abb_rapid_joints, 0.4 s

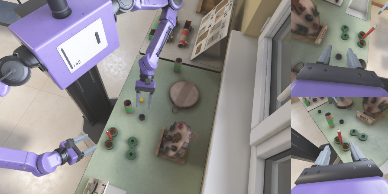R joints 46 93 86 123 134 42 -123, 296 -228 144, 6 82 -57, 100 -7 0, 62. L joints 37 69 94 135 7 33 28, 348 80 140, 42 -63 -66, -83 -55 0, 49. Torso joints 805. Base. Camera 681 -236 1041, -35 34 -87, 73 68 -2
T_ROB_R: MoveAbsJ [46.2,93.2,85.8,122.6,133.8,42.3,-123.4], vmax, fine, tool0;
T_ROB_R: g_MoveTo 61.7;
T_ROB_L: MoveAbsJ [37.1,68.6,93.6,135.2,6.8,33.0,27.6], vmax, fine, tool0;
T_ROB_L: g_MoveTo 49.3;
Set_torso [805.1];
Set_base [0.0,0.0,0.0];

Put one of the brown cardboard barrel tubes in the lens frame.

T_ROB_R: MoveAbsJ [46.2,93.2,85.8,122.6,133.8,42.3,-123.3], vmax, fine, tool0;
T_ROB_L: MoveAbsJ [35.6,86.9,97.3,136.4,4.8,22.1,44.5], vmax, fine, tool0;
T_ROB_L: g_MoveTo 58.3;
Set_base [0.2,0.0,0.0];
